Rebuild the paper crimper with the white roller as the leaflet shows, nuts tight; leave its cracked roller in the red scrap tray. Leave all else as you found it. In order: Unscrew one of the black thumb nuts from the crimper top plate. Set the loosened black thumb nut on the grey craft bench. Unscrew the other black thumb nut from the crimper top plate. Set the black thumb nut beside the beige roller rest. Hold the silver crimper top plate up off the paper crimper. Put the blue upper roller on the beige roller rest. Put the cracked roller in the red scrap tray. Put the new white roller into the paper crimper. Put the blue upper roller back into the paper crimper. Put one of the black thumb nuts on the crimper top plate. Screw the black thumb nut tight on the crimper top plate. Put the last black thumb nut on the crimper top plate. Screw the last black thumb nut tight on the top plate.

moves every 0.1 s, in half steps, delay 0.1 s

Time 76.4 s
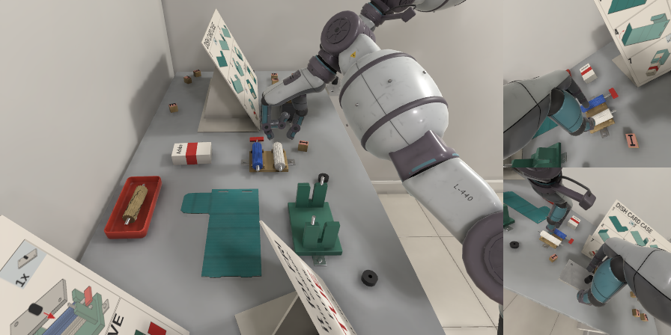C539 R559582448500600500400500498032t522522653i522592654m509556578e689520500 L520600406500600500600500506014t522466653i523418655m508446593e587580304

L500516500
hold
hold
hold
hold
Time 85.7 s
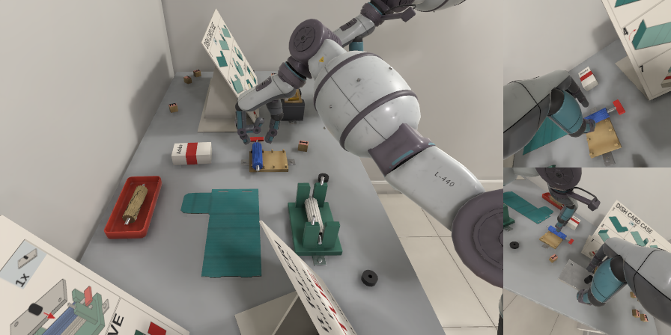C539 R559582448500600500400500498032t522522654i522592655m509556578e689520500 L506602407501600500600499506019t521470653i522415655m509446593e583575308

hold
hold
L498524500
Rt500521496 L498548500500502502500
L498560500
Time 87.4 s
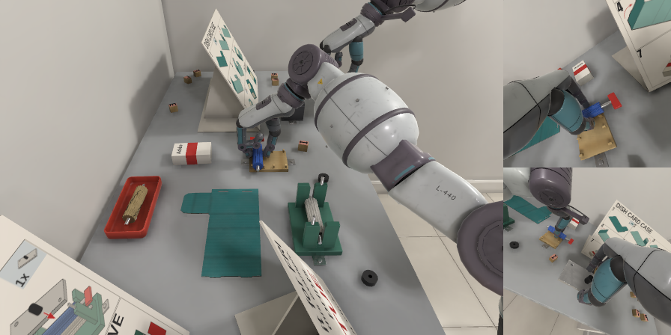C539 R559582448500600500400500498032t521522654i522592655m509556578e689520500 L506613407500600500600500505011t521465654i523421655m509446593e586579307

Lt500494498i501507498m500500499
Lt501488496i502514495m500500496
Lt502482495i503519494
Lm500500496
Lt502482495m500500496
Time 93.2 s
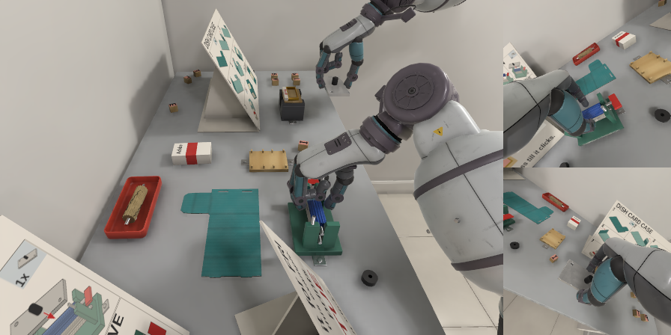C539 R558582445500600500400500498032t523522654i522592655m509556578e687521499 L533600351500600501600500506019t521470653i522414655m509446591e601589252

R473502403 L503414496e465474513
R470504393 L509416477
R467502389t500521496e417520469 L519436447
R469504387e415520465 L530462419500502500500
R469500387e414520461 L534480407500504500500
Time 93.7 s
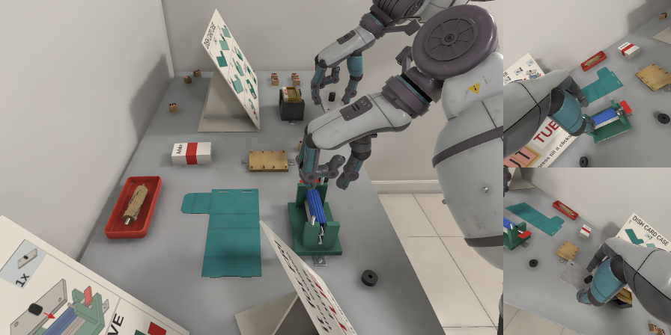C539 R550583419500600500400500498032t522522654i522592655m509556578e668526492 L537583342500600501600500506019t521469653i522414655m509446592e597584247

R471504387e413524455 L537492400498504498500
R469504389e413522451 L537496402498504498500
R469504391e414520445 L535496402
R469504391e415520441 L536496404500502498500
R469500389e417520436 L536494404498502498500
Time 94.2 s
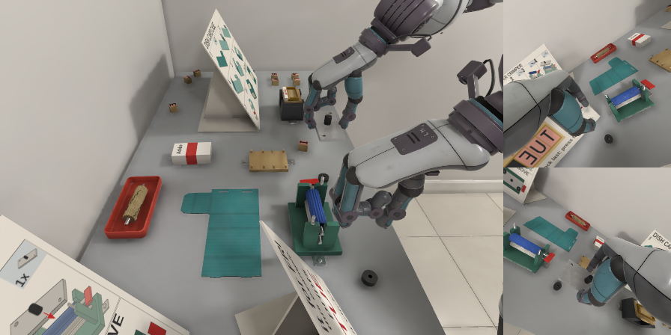C539 R543584392500600500400500498032t522522653i522592655m509556578e647532480 L546582318500600501600500503019t521469653i522414655m509446592e610579221

R469504389e418520432 L536496406498504498500
R469502389e420516428 L531494417
R469504389e423514423 L524496434500502500500
R471504391e427514421 L515498460
R474508393e433514418 L508500483
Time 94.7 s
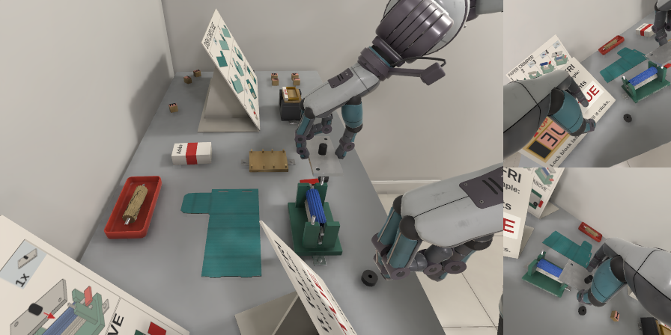C539 R535585364500600500400500498032t522522653i522592655m509556578e627536461 L553581299500600500600500501019t521469653i522414655m509446592e623569201

R479514406e446516426 L501500496
R488520427e464516442
R498520454e481514466
hold
hold
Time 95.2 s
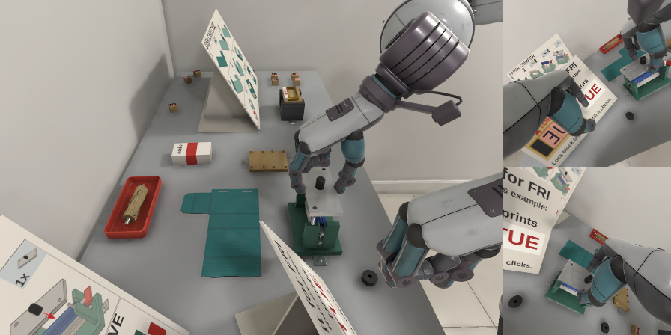C539 R533589348500600500400500498032t522522653i522592655m509556578e618539449 L553581298500600500600500501019t521469653i522414655m509446592e623569201

hold
hold
R500500498
hold
hold
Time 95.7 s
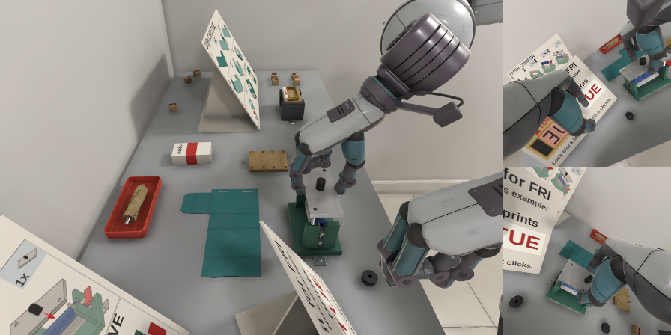C539 R533589347500600500400500498032t522522653i522592655m509556578e618539449 L553581298500600500600500501019t521469653i522414655m509446592e623569201

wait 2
R500502498502500498500
R499504496502498498500
R499504496502498498500
R500504500
R500504500
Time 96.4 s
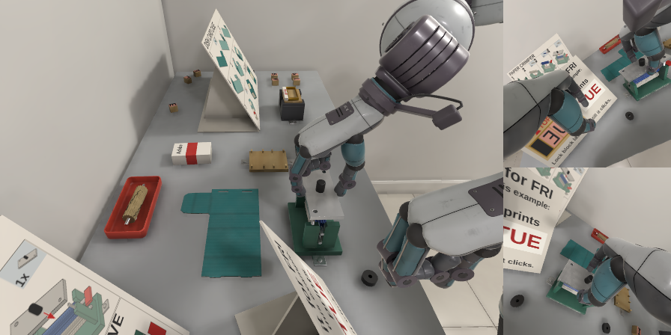C539 R533590347501600501400501497032t522522653i522592655m509556578e618539448 L553581298500600500600500501019t521469653i522414655m509446592e623569201

R500506500
R500506500
R500506500
R500508500
R500510500
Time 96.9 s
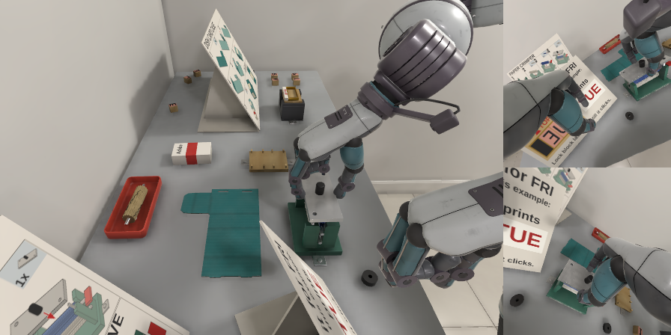C539 R532591347501600501400501497032t522522653i522592655m509556578e618540448 L553581299500600500600500501019t521469653i522414655m509446592e623569201

R500512500
R500500500
hold
hold
hold
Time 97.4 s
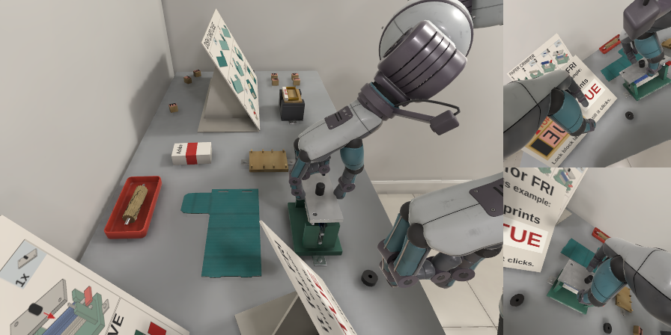C539 R532592347501600501400501497032t522522653i522592655m509556578e618540448 L553581299500600500600500501019t521469653i522414655m509446592e623569201

hold
hold
R500492502
R501484504
R501484504
hold
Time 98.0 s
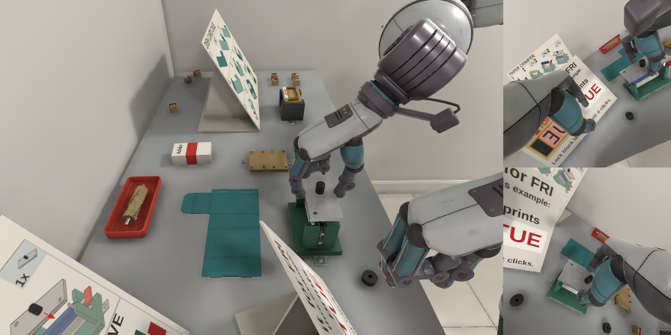C539 R532590348501600501400501497032t522522653i522592655m509556578e618539448 L553581299500600500600500501019t521469653i522414655m509446592e623569201

R500498500
hold
hold
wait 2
R500502500
R500504502498500500500
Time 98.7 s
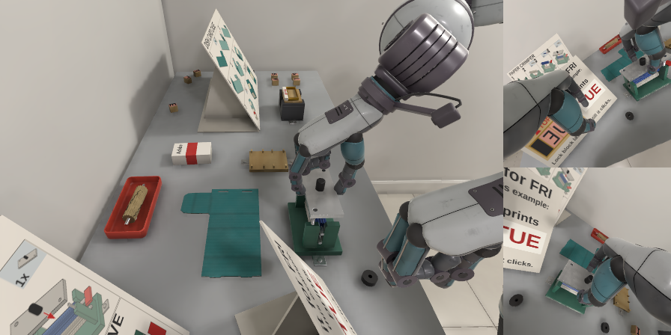C539 R532589348501600501400501497032t522522653i522592655m509556578e618539448 L553581299500600500600500501019t521469653i522414655m509446592e623569201

R500506502
R500504502
R500504500
R502504500
R502506500
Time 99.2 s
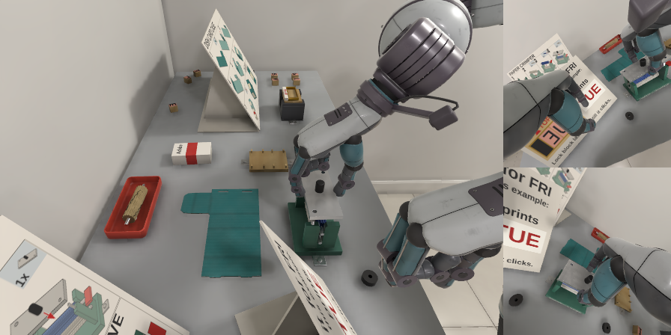C539 R533591348501600500400501497032t522522653i522592655m509556578e619541449 L553581299500600500600500501019t521469653i522414655m509446592e623569201

R500506500
R500508500
R500510500
R500510500
R500510500
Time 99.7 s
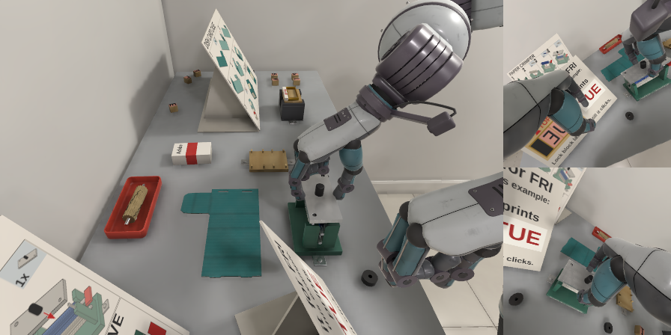C539 R533593348501600500400501497032t522522653i522592655m509556578e619542448 L553581299500600500600500501019t521469653i522414655m509446592e623569201

R500510500
R502512500
R500510500
R500510500
hold
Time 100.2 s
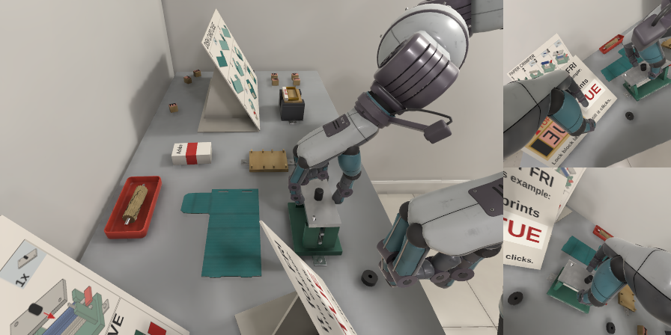C539 R533596348501600500400501497032t522522653i522592655m509556578e620543448 L553581299500600500600500501019t521469653i522414655m509446592e623569201

hold
hold
R500500500t501510499i501489498
Rt500499500i500499500
Ri500501500
hold
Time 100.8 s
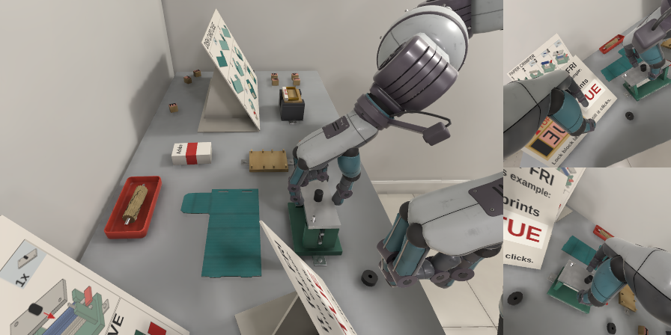C539 R533596348501600500400501497034t522520654i522593655m509556578e620544448 L553581299500600500600500501019t521469653i522414655m509446592e623569201

Rt500500499i500501500
Rt500499500i500501500
Rt500496500i500505500m500500501
Rt500494500i500508500m500499506
Rt500496500i500506500m500499507
Rt500498500m500500507
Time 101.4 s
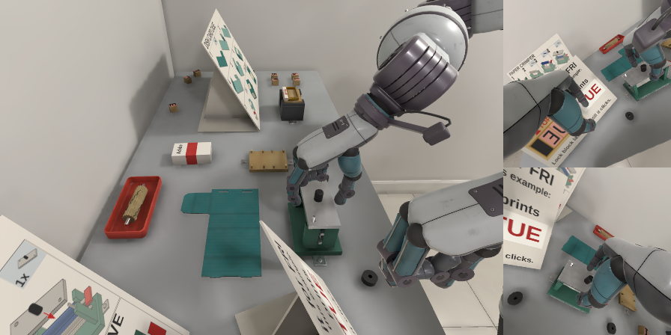C539 R533596348501600500400501497043t522514653i522601655m509555583e620544448 L553581299500600500600500501019t521469653i522414655m509446592e623569201

Rm500500507
Rt500501500m500500507
R500486500m500499506e494486503
R500460500e491472505
R506438513
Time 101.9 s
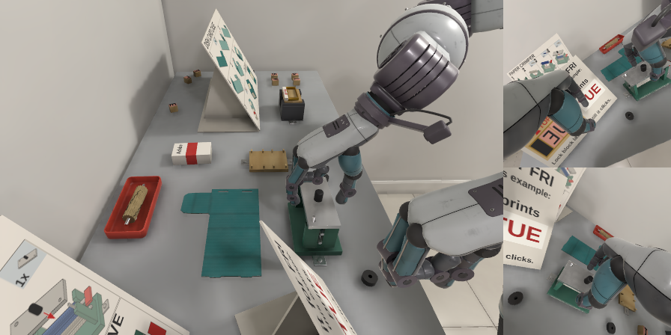C539 R533593348501600500400501497043t522515653i522601655m509555593e619541449 L553581299500600500600500501019t521469653i522414655m509446592e623569201

R517438536
R527460565
R536490586500500500500e556488573
R541514597e569496580
R543522599500500500500e577498579
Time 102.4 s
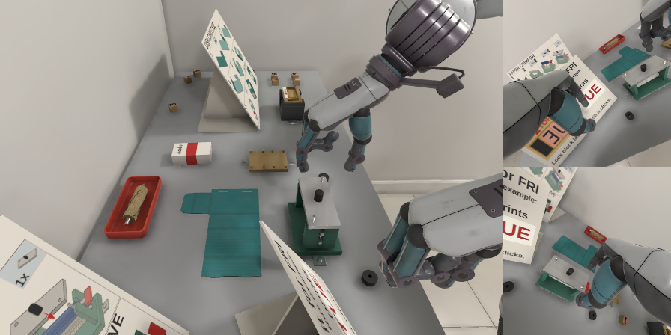C539 R539586364500600500400500497043t522515653i522601655m509554593e629537463 L553581299500600500600500501019t521469653i522414655m509446592e624569201

R543524599e580502574
R543522597500502500500e584498570
R537540584e576506554
R526562559e559518533
R514580530500500500500e536530513
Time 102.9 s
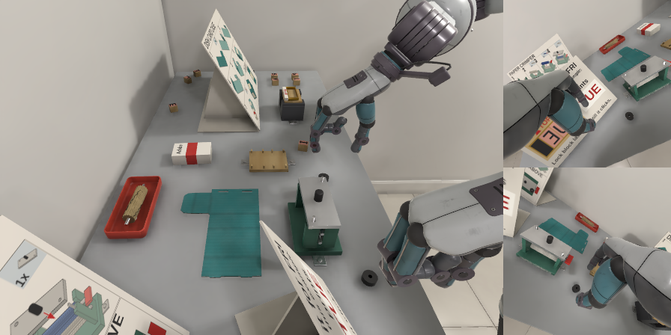C539 R549595385500600500400500498043t522515653i522601655m509554593e648538478 L553581299500600500600500501019t521469653i522414655m509446592e624569201

R504572512
R500548500
R500520498
hold
hold
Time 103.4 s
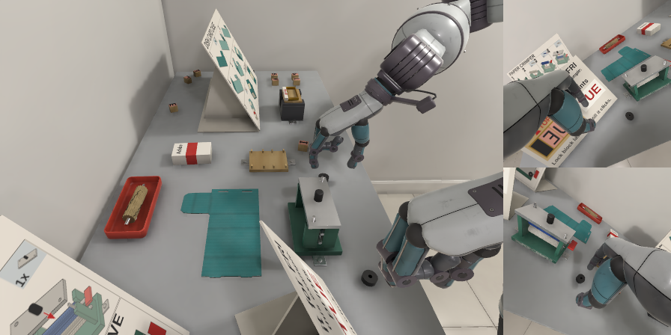C539 R549605387500600500400500498043t522515653i522601655m509554593e650543477 L553581299500600500600500501019t521469653i522414655m509446592e623569201

hold
hold
R490504499t500503500i500497500
R481510496t500507500i500493500
R477520495t499510500i500490500
R479528497t500511500i501489500
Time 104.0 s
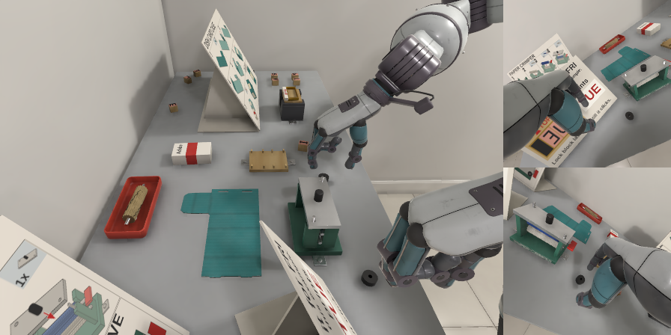C539 R547607386500600500400500498036t522519653i522597655m509554593e648544476 L553581299500600500600500501019t521469653i522414655m509446592e623569201

R488532500t500501500i500498500
R496532501t501506499i501493499m500500498
R500526500t500499500i500498500m499500500
R500520500t500503500i500496500m500500501e502504498
Rt500499500i500501500m500500501
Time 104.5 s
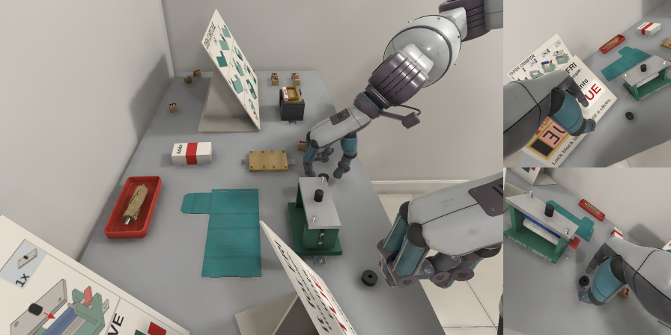C539 R545614386500600500400500498024t522526653i523587654m508554592e648547474 L553581299500600500600500501019t521469653i522414655m509446592e623569201

Rt500508499i500493499m500500499
Rt500501500i500499500m500501500
Rt500501500m500500501
Rt500507499i501493499m500500498
Rt500502500i500498500m500500501
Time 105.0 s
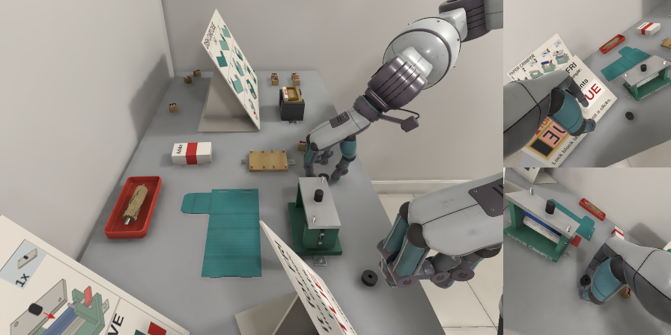C539 R545614386499600500400499498021t522529653i523586654m509554593e648547474 L553581299500600500600500501019t521469653i522414655m509446592e623569201

Rt500503500i500497500
Rt500501501i500499501
Rt500502501i500497501
Rt500503500i501496500
Rt500505500i501495500
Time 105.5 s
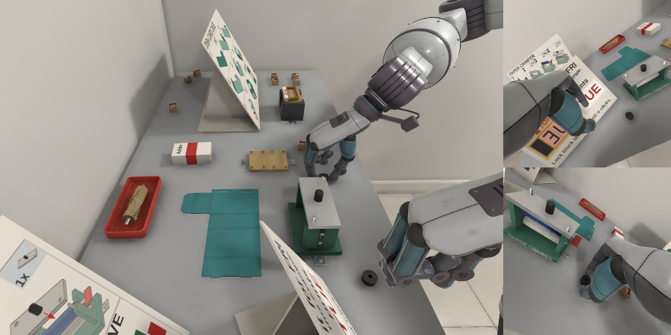C539 R545614386499600500400499498013t522534653i523580655m509555593e648547474 L553581299500600500600500501019t521469653i522414655m509446592e623569201

Rt500505500i501494500
Rt500503499i500496499m500500499
Rt500509497i501490497m500500496
Rt501515495i502485494
Rt501517495i502485495m500500496
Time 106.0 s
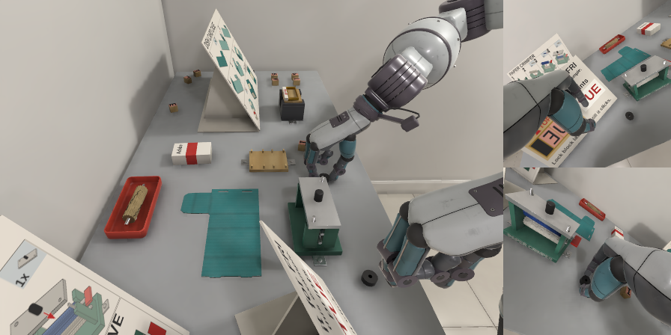C539 R545614386499600500400499498010t521536653i523577655m509555591e648547474 L553581299500600500600500501019t521469653i522414655m509446592e623569201

Rt502517496i502485495m500500496
R500484500m500500496
R500458500m500500496
R497428492m500500496
R491410477e472460500
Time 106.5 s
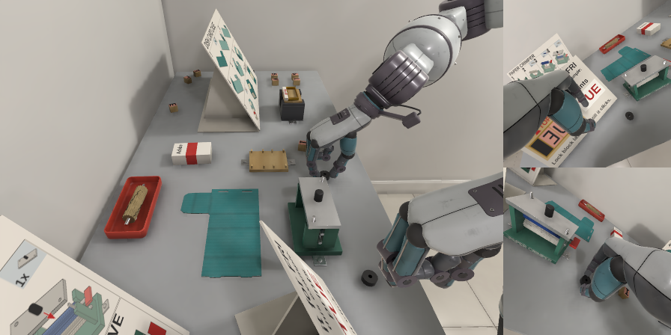C539 R545609386499600500400499498009t520536653i524577654m509555585e648544475 L553581299500600500600500501019t521469653i522414655m509446592e623569201

R486404457t503516496m500500496e454458488
R478406444e442460475
R477428430m500500496e436476460
R471450415e430486445
R473482417e438502442
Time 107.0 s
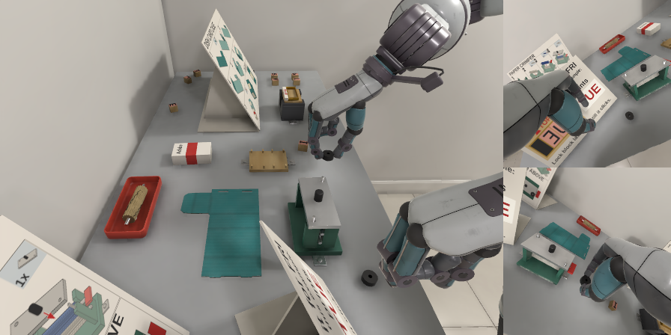C539 R541588373499600500400499498009t521536653i524577654m509555580e634537467 L553581299500600500600500501019t521469653i522414655m509446592e623569201

R477502434e453508450
R489514461
R496508482t504517496m500501500
R499502496
hold
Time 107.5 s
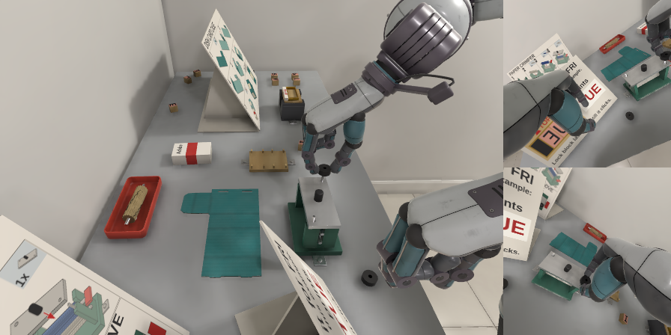C539 R537588362500600500400500498009t521537653i524577654m509555579e627538460 L553581299500600500600500501019t521469653i522414655m509446592e623569201

hold
hold
R500502500
R500506502
R501508504
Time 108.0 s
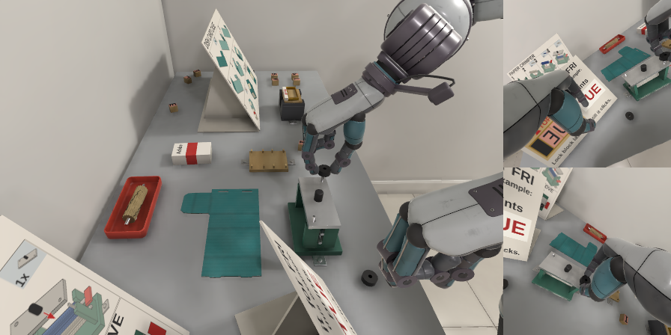C539 R537589362499600500400499498009t522536653i524577654m509556579e627539460 L553581298500600500600500501019t521469653i522414655m509446592e623569201

R500508502
R500506500
R500506498
R500506500
R500506500
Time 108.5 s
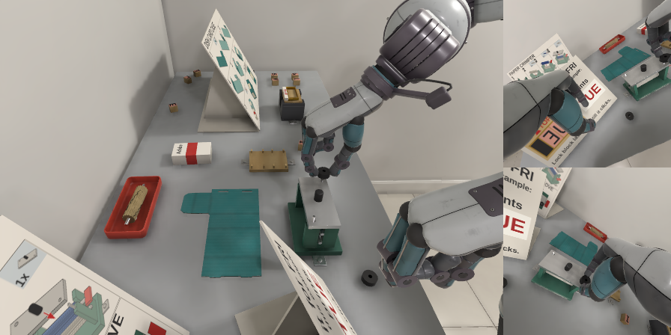C539 R537590362499600500400499498009t522536653i524577654m509556579e628540460 L553581298500600500600500501019t521469653i522414655m509446592e623569201

R500508500
R500510500
R500510500
hold
Rt503514496i502488497
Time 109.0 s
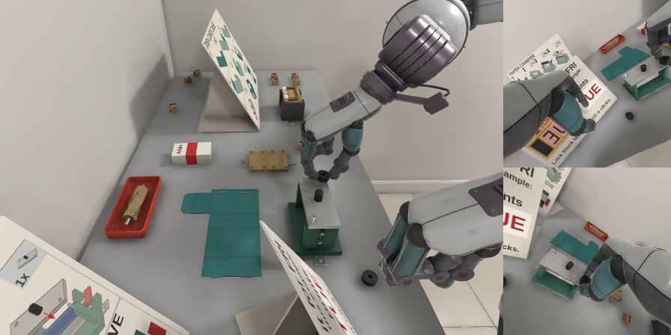C539 R537592362499600500400499498010t522537653i524577655m509556579e628541460 L553581299500600500600500501019t521469653i522414655m509446592e623569201

Rt503512496i502489497
Rt502507498i500494499
Rt501506499i500495499
Rt500502500i500498500
Rt500501500i500500499
Rt500499500
Ri500501500
Rt500499500i500501500
Rt500497500i500503500
Rt500495500i499505500m500499503
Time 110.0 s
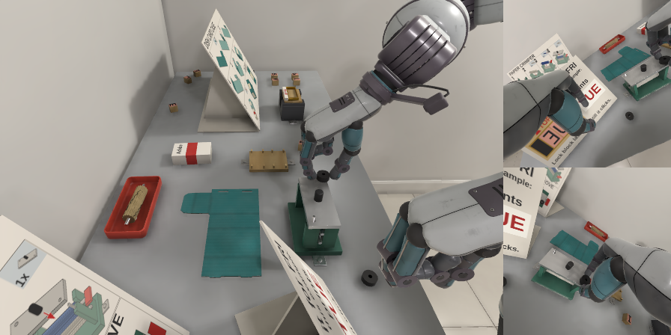C539 R537592362500600500400500498013t522534653i523580655m509556579e628541460 L553581299500600500600500501019t521469653i522414655m509446592e623569201

Ri499505500m500498508
Rt500498500m500498509
Rm500498506
R492496499t500501500m500499504
R485494494m500500503
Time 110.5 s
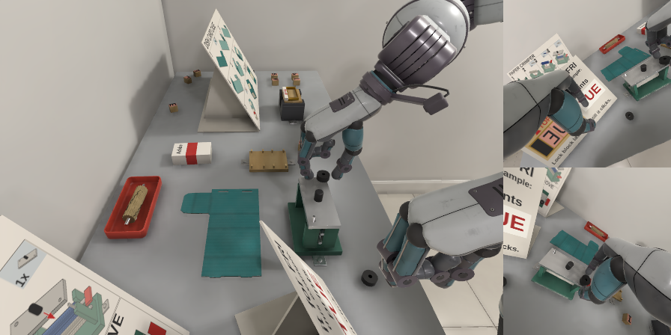C539 R537592362499600500400499498019t522530653i523585655m509553588e628541460 L553581299500600500600500501019t521469653i522414655m509446592e623569201

R479494479m500500503
R475500467m500501503e472496471
R464500472
R455500492t501506499m500501502
R458500516t500507499
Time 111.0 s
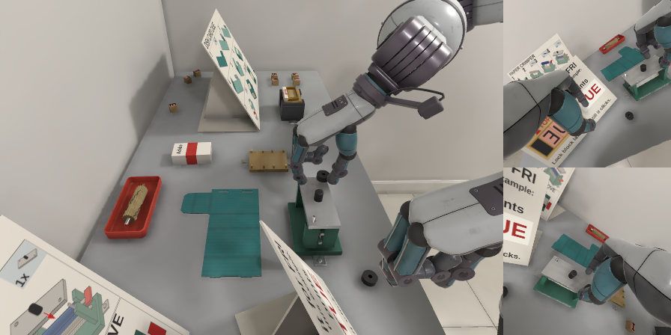C539 R531592357500600500400500498023t523526654i523585655m509553592e622540454 L553581298500600500600500501019t521469653i522414655m509446592e623569201

R469500536t498508499
R490500548t496505499
R513500549t494501499
R534502532t494498500e529496535
R544500510t496495501
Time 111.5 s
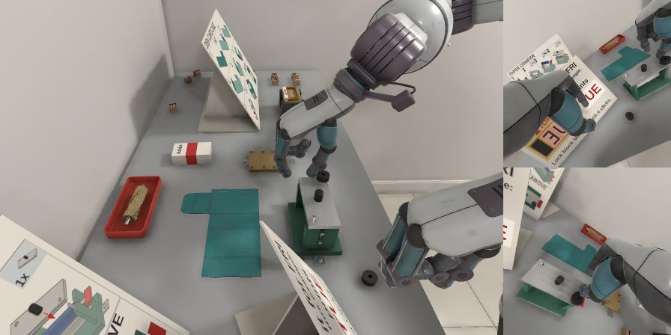C539 R527592365500600500400500498011t521538652i523585655m509554593e626539459 L553581299500600500600500501019t521469653i522414655m509446592e623569201

R540498485t498494501
R530502466t501494501
R506502455t503495501
R486502453t505498501
R466500468t507501500e469496468
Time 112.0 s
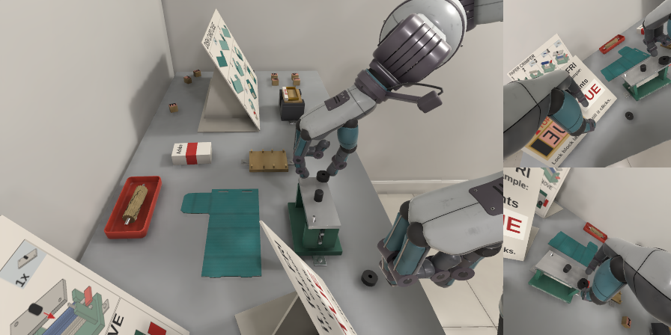C539 R534592360499600500400499498024t516525653i523585655m509554593e625541456 L553581299500600500600500501019t521469653i522414655m509446592e623569201

R456500488t506506499e476490475
R456500516t503508499e489490493
R466500535t500509499e503492510
R490502548t498508499e518496526
R511500549t493504499e529496535
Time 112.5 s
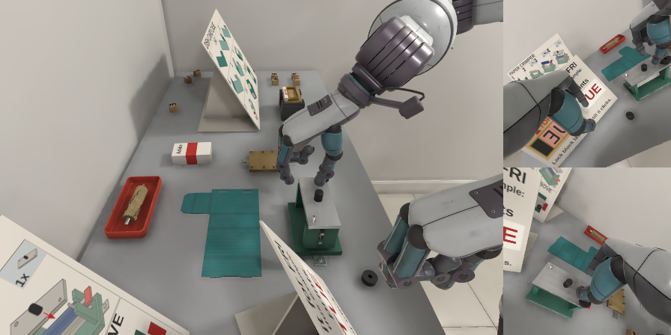C539 R526592360500600500400500498016t528533653i523585655m509554593e623539455 L553581298500600500600500501019t521469653i522414655m509446592e623569201

R532502532t493499500e531500534
R544502512t493495501
R542502484t496492502
R532502466t499490502
R510502454t502491502
